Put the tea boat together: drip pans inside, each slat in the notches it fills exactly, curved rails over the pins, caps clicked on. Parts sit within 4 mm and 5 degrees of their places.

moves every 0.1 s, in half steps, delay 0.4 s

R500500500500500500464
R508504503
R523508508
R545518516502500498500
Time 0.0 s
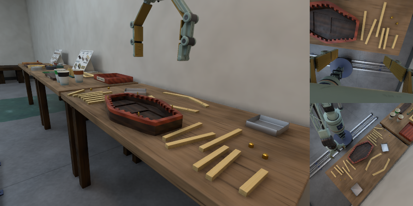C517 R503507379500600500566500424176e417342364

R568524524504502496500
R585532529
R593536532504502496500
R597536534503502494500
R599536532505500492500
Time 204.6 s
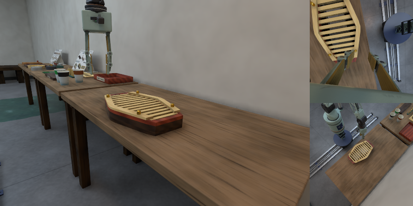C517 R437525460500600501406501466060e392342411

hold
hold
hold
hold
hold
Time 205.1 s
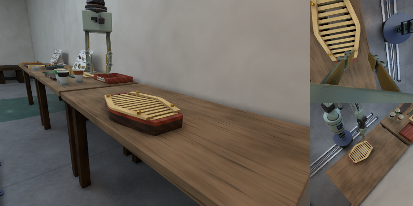C517 R437525460500600500406500466060e392342411

hold
hold
hold
hold
hold
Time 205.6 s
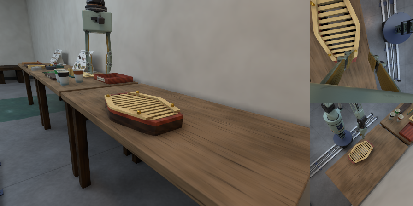C517 R437525460500600500406500466060e392342411

done
